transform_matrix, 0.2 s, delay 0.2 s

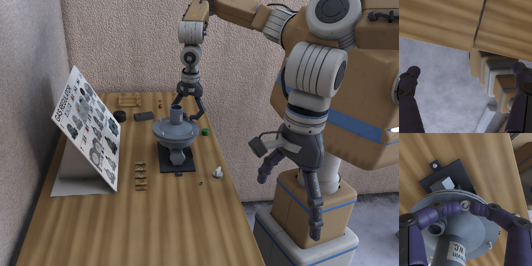R 287 -384 126, 0 0 -100, -71 70 0, 10, tips 0 -13 130, 0 13 130. L 398 293 321, 0 0 -100, 0 -100 0, 126, tips 0 75 146, 0 -74 147. Base. Camera 744 649 714, -38 -78 -49, -91 41 5
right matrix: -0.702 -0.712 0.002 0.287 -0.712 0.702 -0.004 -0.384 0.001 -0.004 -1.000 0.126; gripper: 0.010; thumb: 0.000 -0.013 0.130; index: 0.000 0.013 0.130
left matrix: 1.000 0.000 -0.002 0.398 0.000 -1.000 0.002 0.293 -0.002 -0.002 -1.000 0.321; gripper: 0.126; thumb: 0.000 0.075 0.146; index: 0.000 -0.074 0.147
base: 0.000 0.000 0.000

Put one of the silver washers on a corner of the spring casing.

right matrix: -0.702 -0.712 0.003 0.288 -0.712 0.702 -0.003 -0.384 0.000 -0.005 -1.000 0.118; gripper: 0.000; thumb: 0.000 -0.009 0.127; index: 0.000 0.005 0.126
left matrix: 1.000 0.000 -0.002 0.398 0.000 -1.000 0.001 0.293 -0.002 -0.001 -1.000 0.321
